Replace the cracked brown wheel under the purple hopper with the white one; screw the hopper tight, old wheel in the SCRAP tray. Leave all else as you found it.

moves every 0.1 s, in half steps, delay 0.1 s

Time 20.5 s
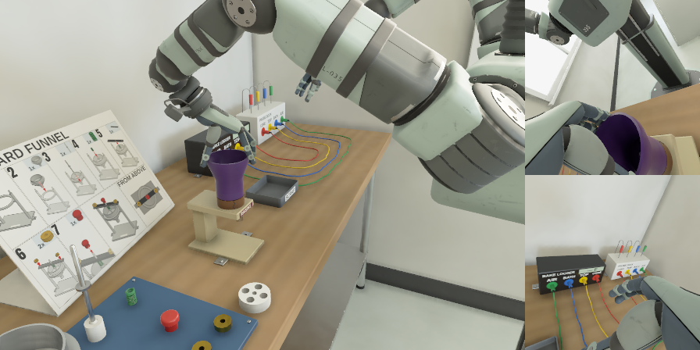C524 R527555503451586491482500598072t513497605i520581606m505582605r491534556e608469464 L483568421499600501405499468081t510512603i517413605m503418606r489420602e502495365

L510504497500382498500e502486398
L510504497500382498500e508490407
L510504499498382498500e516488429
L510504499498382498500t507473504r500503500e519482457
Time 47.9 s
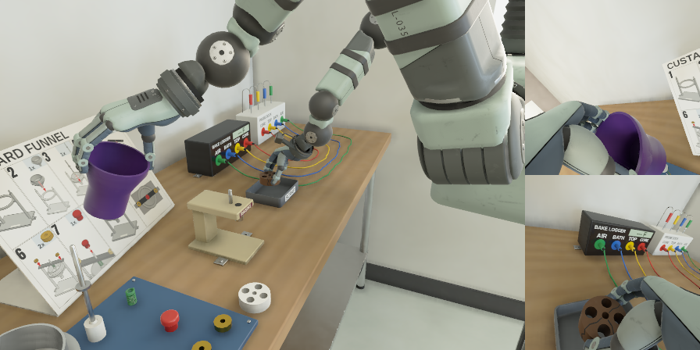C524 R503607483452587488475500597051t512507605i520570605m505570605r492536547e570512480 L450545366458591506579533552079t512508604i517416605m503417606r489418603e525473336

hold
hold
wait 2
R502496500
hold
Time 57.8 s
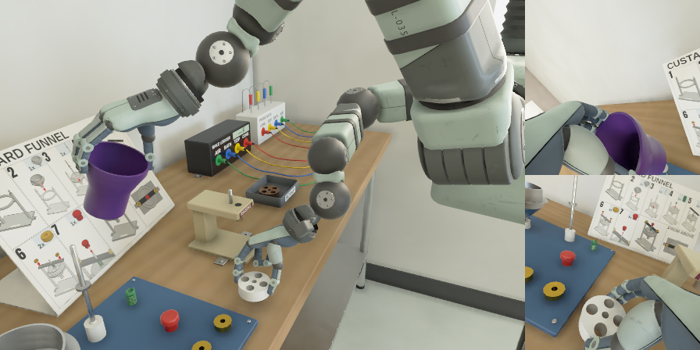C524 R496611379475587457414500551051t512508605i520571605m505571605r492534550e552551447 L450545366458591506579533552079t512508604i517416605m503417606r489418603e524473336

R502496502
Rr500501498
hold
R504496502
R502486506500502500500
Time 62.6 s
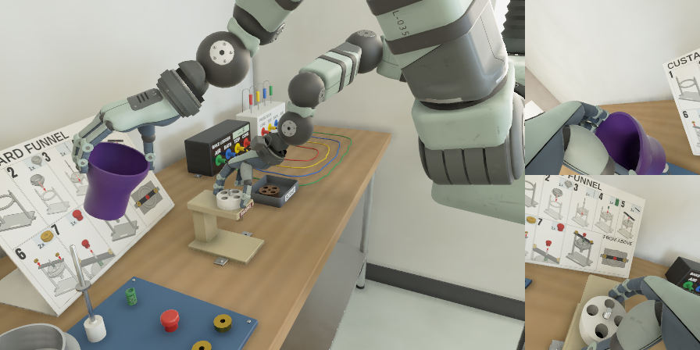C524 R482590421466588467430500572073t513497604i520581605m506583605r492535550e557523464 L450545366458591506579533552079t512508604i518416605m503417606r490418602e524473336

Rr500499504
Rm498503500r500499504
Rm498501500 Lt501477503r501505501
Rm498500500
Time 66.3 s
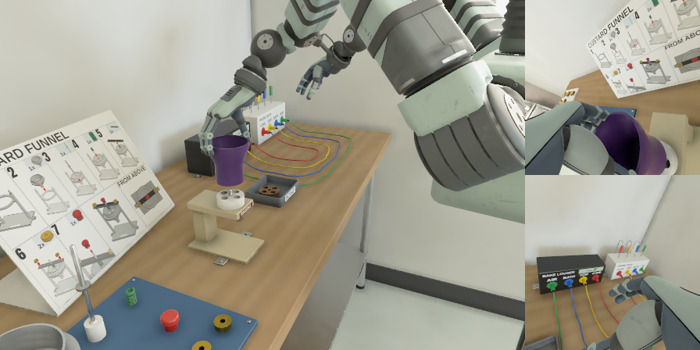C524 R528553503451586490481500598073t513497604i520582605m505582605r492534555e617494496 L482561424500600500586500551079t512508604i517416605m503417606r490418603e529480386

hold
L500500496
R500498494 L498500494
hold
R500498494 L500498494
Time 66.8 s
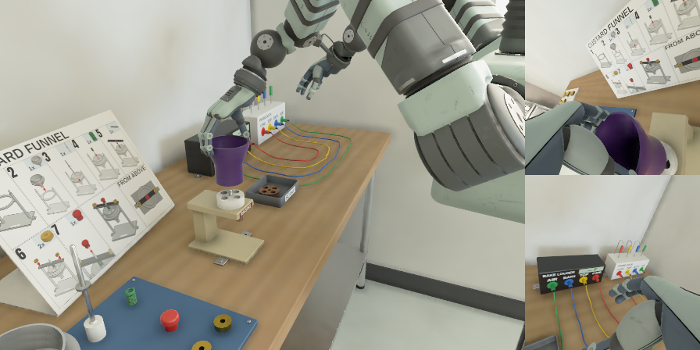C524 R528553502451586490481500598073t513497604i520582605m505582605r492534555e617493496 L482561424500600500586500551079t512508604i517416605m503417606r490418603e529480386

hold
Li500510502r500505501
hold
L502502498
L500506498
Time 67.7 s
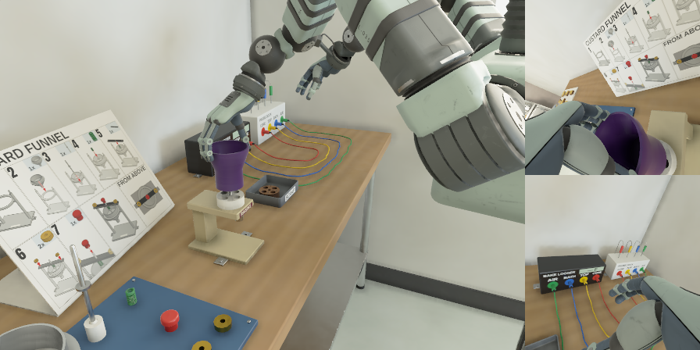C524 R528553502451586490481500598073t513497604i520582605m505582605r492534555e617493496 L481565424502600498586499551079t512508604i518416605m503417606r490418603e527482387

L500516498
L502516496
L502512496
L502506498
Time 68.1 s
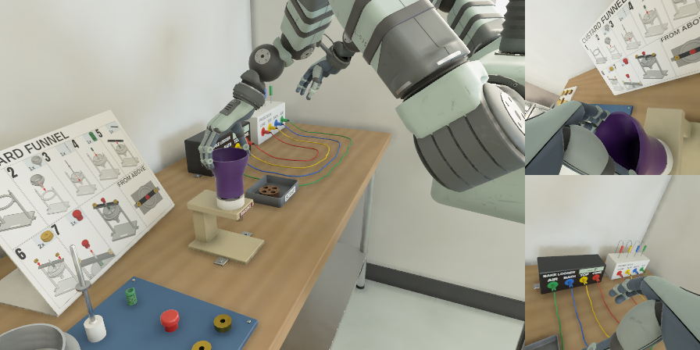C524 R528553502451586490481500598073t513497604i520582605m505582605r492534555e617493496 L481568424502600498586499551079t511508604i518416605m503417606r490418603e526484388

Lt500478503r501504500
hold
hold
L504504498500520500500
L504504500500544500500
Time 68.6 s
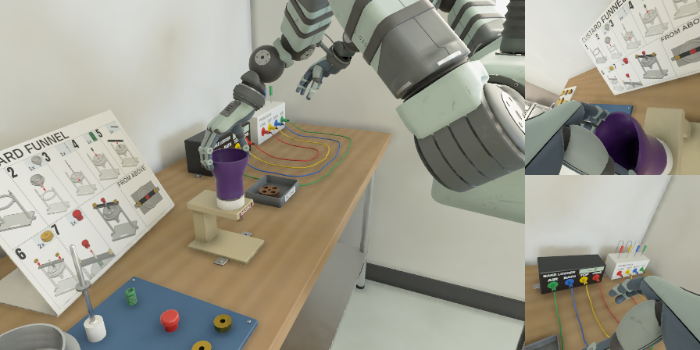C524 R528553502451586490481500598073t513497604i520582605m505582605r492534555e616493496 L481568424501600498587500549079t511508604i518415605m503417606r490418603e526484388

L508504498500576498500
L512504497500604498500
L514506495500618498500t501479503i499511502r500506501
L516506493500618498500
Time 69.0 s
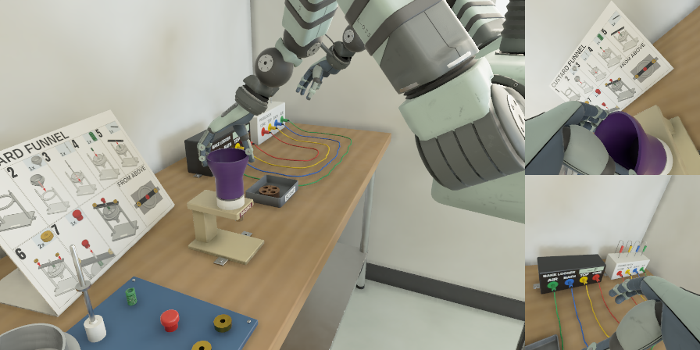C524 R528553502451586490481500598073t513497604i520582605m505582605r492534555e616493496 L482568424500600497597500477079t512507604i518415605m503417606r490417602e522476368

L515508491500612498500
L515508489500610498500
L515508487500612498500
L513508487500612498500m500511501r501506501
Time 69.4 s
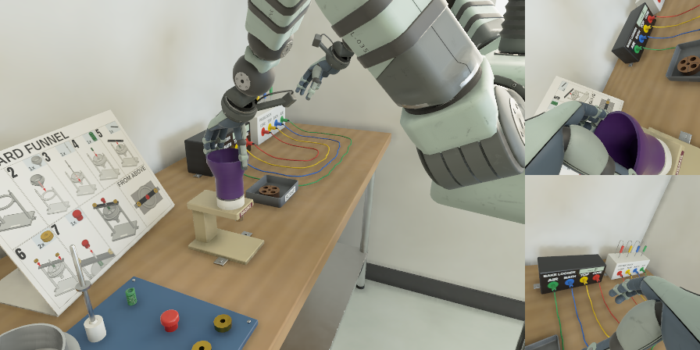C524 R527553502451587490481500598073t513497604i520582605m505582605r492534555e617493496 L483568423498600498548500413079t511506604i517414605m503416606r489417603e511481343

L511508485500614500500e457550457
L509508483500616500500
L505508484500618498500t504481503m501512500
L501506484498620498500
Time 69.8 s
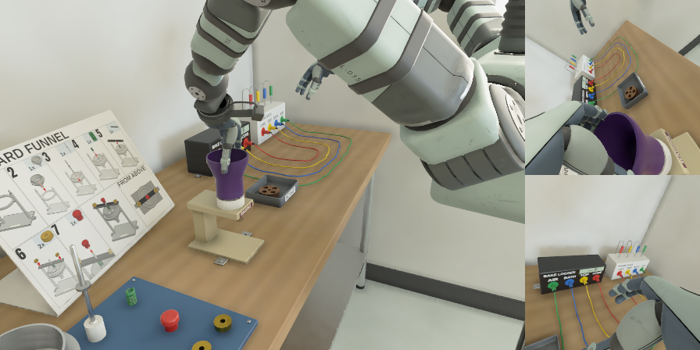C524 R528553502451587490481500598073t513497604i520582605m505582605r492534555e617493496 L483568421497600501465500406079t509506604i517414605m502416606r489416603e504489340

L499506486500620500500
L497506486500618500500
L495506488500618500500
L493506490498618500500t505480503i499511502m501510500r501505501
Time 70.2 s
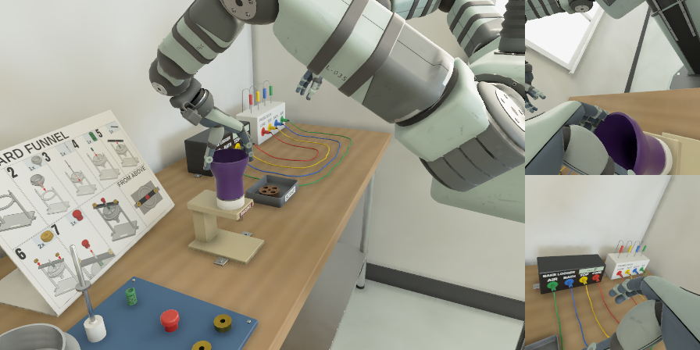C524 R528553502451586490481500598073t513497604i520582605m505582605r492534555e617493496 L482568421498600504405499469079t510507604i517415605m502417606r489417603e502493360

L494504492498618500500
L492504495498616500500
L492504498500618500500
L492504500500618500500
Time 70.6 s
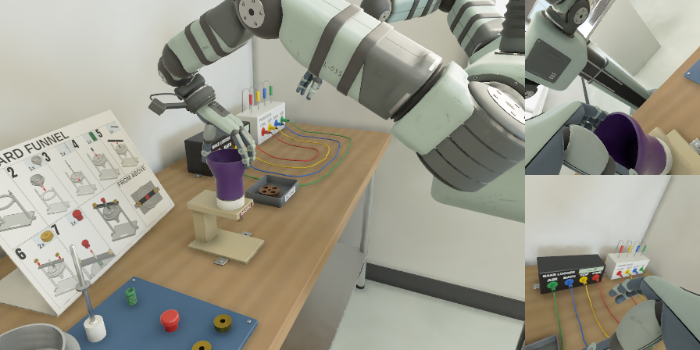C524 R528553502451586490481500598073t513497604i520582605m505582605r492534555e617493496 L481568421500600504416498554079t513508604i516415605m502417606r489418603e507498382

L494502500498596500500t500479503r501503500e542512570
L496502500498566500500
L498502498500538500500
hold
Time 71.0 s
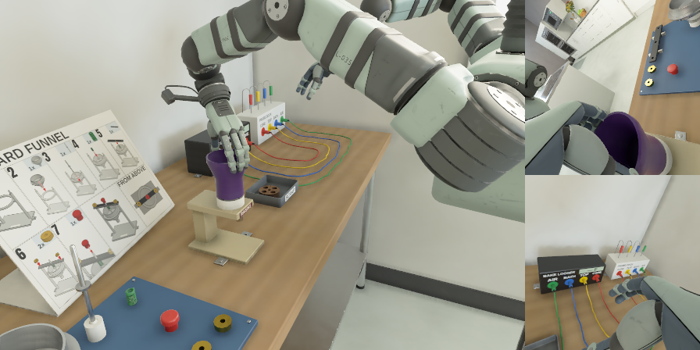C524 R528553502451586490481500598073t513497604i520582605m505582605r492534555e616493496 L481568422502600502455499590079t513508604i516415605m502417606r489418603e515499393

L498502496500504498500t498479503i500511503m502509501r501504500
hold
L500502498500500500500
hold
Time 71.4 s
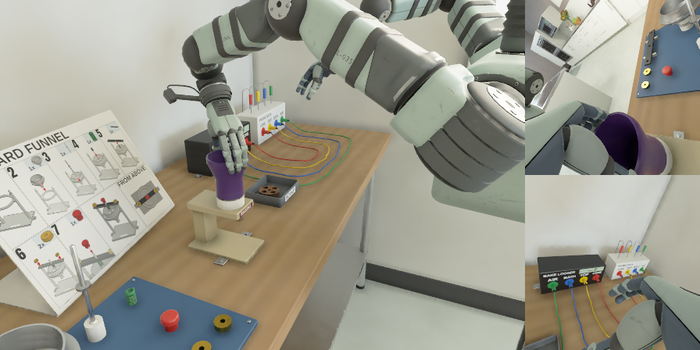C524 R528553502451586490481500598073t513497604i520582605m505582605r492534555e616493496 L481568422502600502457499590080t511508604i517413605m502417607r490418603e514499393

L500504498t500481503i500512502m501508500
Lt500492502i500505501m500504500r500502500
Lt501500500i500499500m500499500r500499500
Lt500501500
Li500499500r500499500
Lt501500500m500499500r500499500
Lt501500500i499500500m500498500r500498500
Lt501504498i500496497m500493498r500494499
Lt501508495i500491494m501490495r500490497
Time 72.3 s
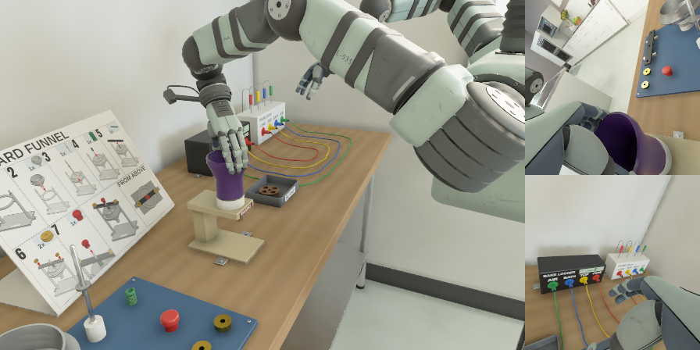C524 R528553502451586490481500598073t513497604i520582605m505582605r492534555e616493496 L481569422502600502457499590081t512511603i517409604m502414607r490415603e515499393

Lt501506496i501490493m501493496r500491497
Lt500503498i501491493m501496498
Lt502500500i501500498
Li500504503r500499499
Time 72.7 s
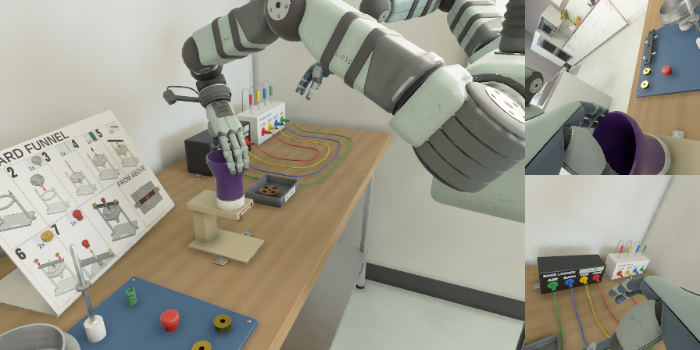C524 R528553502451587490481500598073t513497604i520582605m505582605r492534555e617493496 L481569422502600502457499590081t512517599i518400597m503405602r489405600e515499393

hold
Li500503502
Lt498500500
Lt498501500m500499499r500499500
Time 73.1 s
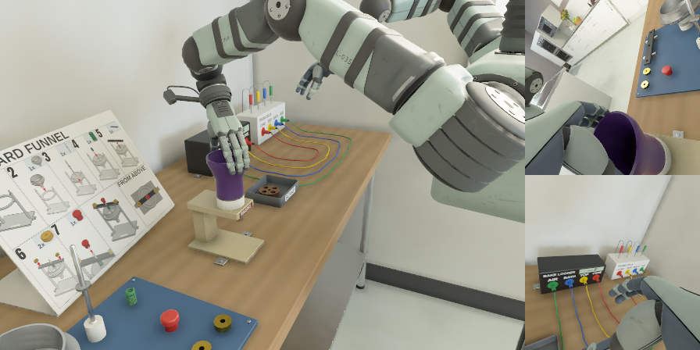C524 R528553502451586490481500598073t513497604i520582605m505582605r492534555e617493496 L481569422502600502457499590081t514517600i518405601m503405602r489404599e515499393

L502496496500486500500t498504498i500496497m500495497r500495497
L502494494500466500500t499506497i500494496m500493496r500494496
L502494492500436500500t499504497
L505496492500404500500t499502498
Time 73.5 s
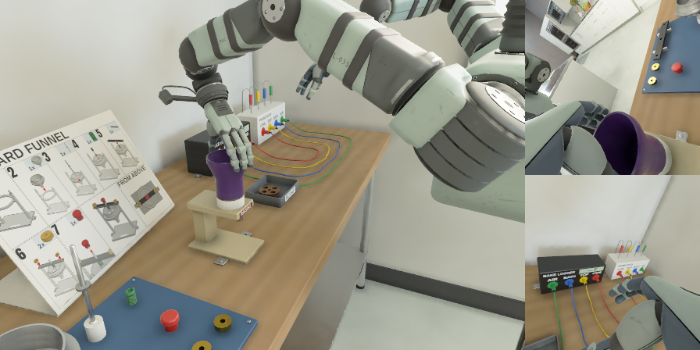C524 R528553502451586490481500598073t513497604i520582605m505582605r492534555e617493496 L481568421501600502434499575081t512522597i518400597m503399599r489399595e510499388

L507498492500390500500t501501499
L508498494500386500500
L508498496500384500500
L510498497500384500500
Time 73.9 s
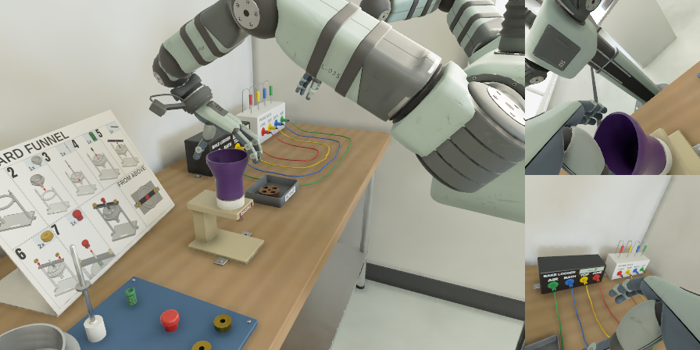C524 R528553502451587490481500598073t513497604i520582605m505582605r492534555e617493496 L482568421499600503400499498081t513522596i518399597m503398598r489398595e503495369

L510498499498386500500
L508498500498386498500
L506500502500384500500e504492400
L506500504500384500500
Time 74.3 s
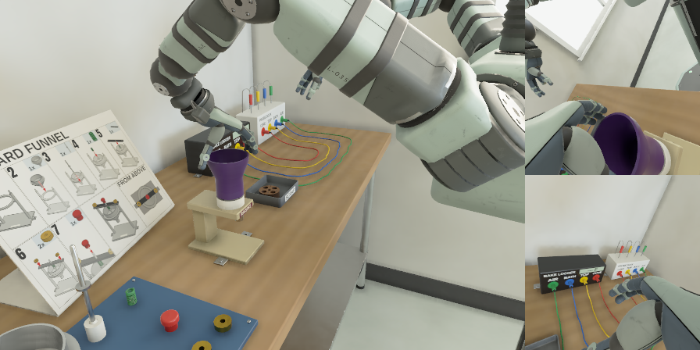C524 R528553502451586490481500598073t513497604i520582605m505582605r492534555e617493496 L483568421499600501430500428081t513522596i518399597m503398598r489398595e502492352

L504498506500386500500
L504498508500384500500
L502498506500384500500
L498498506500384500500t500499501m500502501r500501500
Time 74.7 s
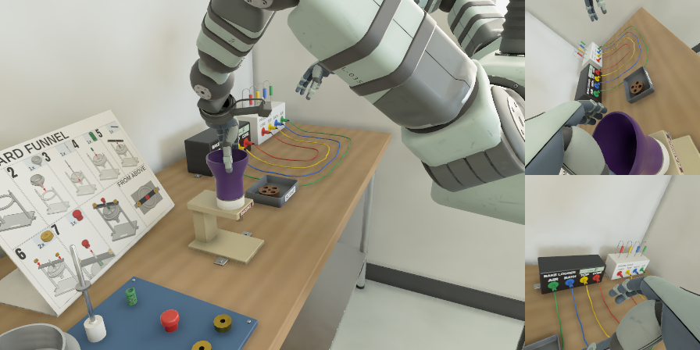C524 R528553502451587490481500598073t513497604i520582605m505582605r492534555e617493496 L484568421500600499511499401081t513522596i518399597m503398598r489398595e506488337

L496498506500384502500t500496503i500504503m500506503r500504503e530458570
L496498504500388502500t500495503i500505503m500506503r500504503
L496498502500388502500i500505503m500506503r500504503e543470620
L494496502500384502500t500497501i500505503r500505503
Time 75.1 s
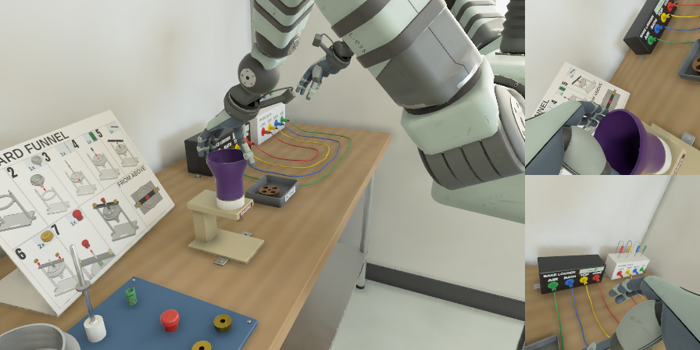C524 R528553502451587490481500598073t513497604i520582605m505582605r492534555e616493496 L483568423500600499583499444081t513519599i518403599m503403601r489401597e513479350

L494498502502382502500i500503502
L494500500502382502500t500499501r500502501
L496504498502402500500
L498506496502430500500t500495502i500505502m500502501r500502501
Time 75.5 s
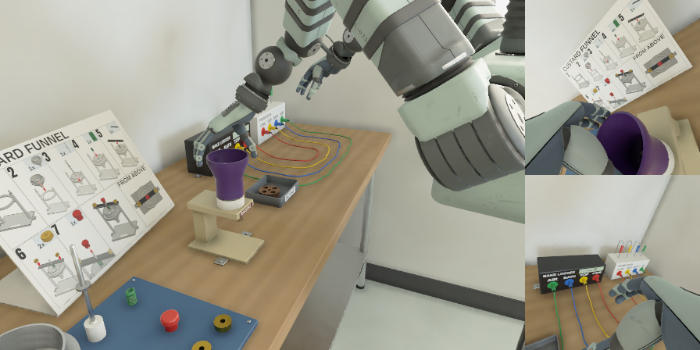C524 R528553502451586490481500598073t513497604i520582605m505582605r492534555e616493496 L482568424500600500594500534081t513516600i518406602m503406602r489405600e524481381

L498504494500460500500t500499500i500502501m500501501
Lt500497501i500504502m500504502r500505502
L502498496t500495502i500505502m500507502r500507502
Lt500492503i500509502m500509501r500510501
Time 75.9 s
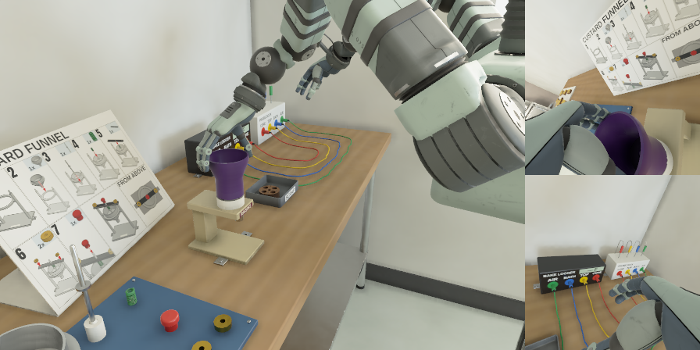C524 R528553502451587490481500598073t513497604i520582605m505582605r492534555e617493496 L481569423500600500586500551081t512512602i517411604m503410604r489411602e524484386

Lt500491503i500509502m500510501r500506500
Lt500502499i500495498m500506500r500505500
Lt500496501i500506502m500501501r500505500
Lt501485503i500513503m500503501
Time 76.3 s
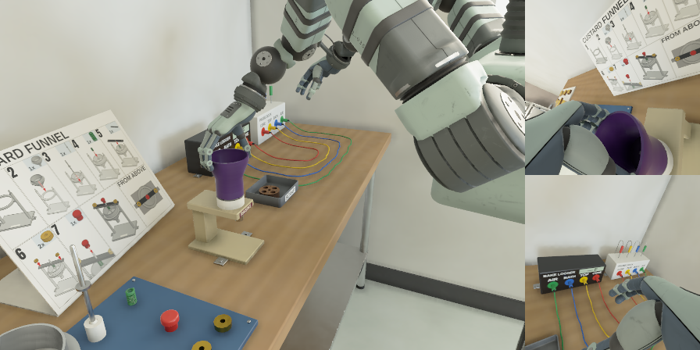C524 R528553502451586490481500598073t513497604i520582605m505582605r492534555e617493496 L481569423500600500586500550081t512510603i518413604m503417605r490419602e525484386

Lt501475503i500519503m500506501r500504501
Lt501475503i499516502m500507500r500505501
L502500498500512500500t501471503i499520500m500511499
L502500498500530500500r501504500
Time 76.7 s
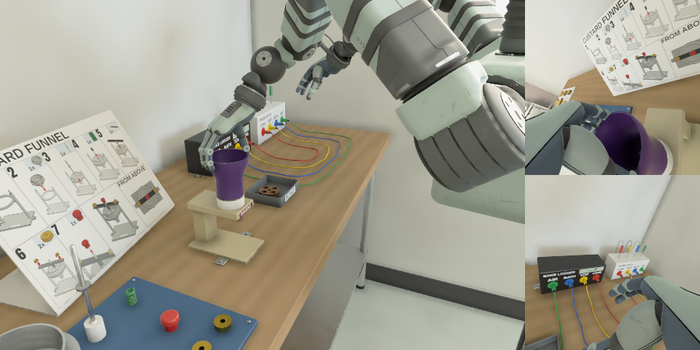C524 R528553502451586490481500598073t513497604i520582605m505582605r492534555e617493496 L481568423500600500588500547078t513508604i518417605m503418606r489420602e525483385

L504500498500560500500t500471503
L508502498500594500500
L510502495502612500500
L512504495502618500500
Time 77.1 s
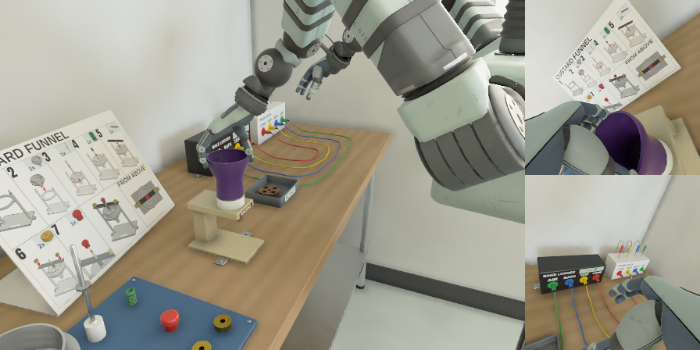C524 R528553502451586490481500598073t513497604i520582605m505582605r492534555e617493496 L482568423501600500599499486077t513508604i519417604m503418605r489419602e521477368

L512504493500614500500
L512504493500610500500
L512504493500610500500
L511504491500614500500
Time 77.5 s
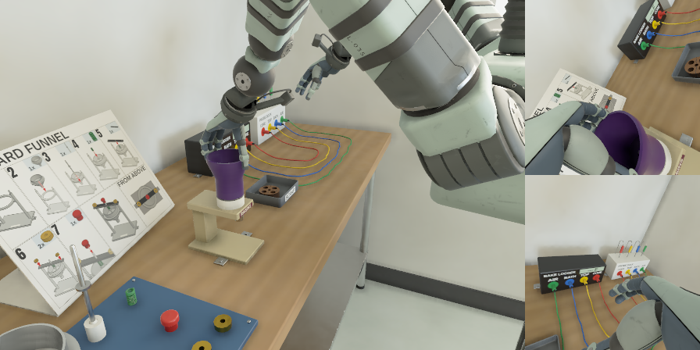C524 R527553502451587490481500598073t513497604i520582605m505582605r492534555e617493496 L483568423500600500555500417077t512507604i519417604m503417605r489418602e511483343

L509506489502618500500
L507504490502618500500t502473503i498520501m502513500r502507501
L505504490502618500500
L505504490500618500500
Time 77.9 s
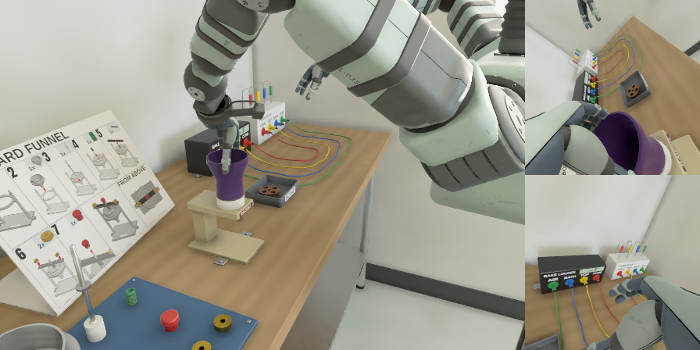C524 R528553502451587490481500598073t513497604i520582605m505582605r492534555e617493496 L483568422499600500471500404078t510508604i518418604m503417605r489419602e504490340

L503504490500618500500t505472503r502505501
L499504490500616498500
L499504490500618498500i498517501m501510500
L498502492500618498500
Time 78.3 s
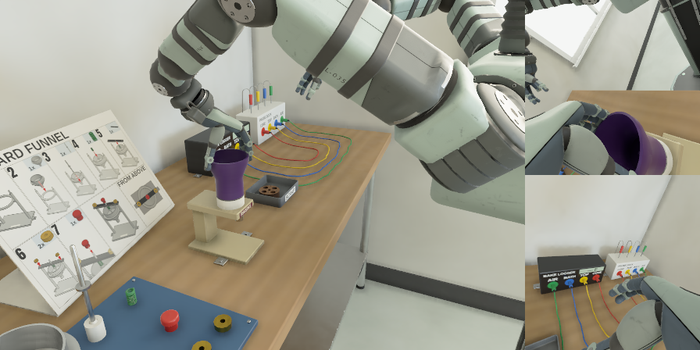C524 R528553502451587490481500598073t513497604i520582605m505582605r492534555e617493496 L483568421499600501407499463078t512509604i518418604m503418605r489419602e502494360

L498502494498616498500
L498502494498618500500
L496502496498616500500
L496502498498616498500e544518590
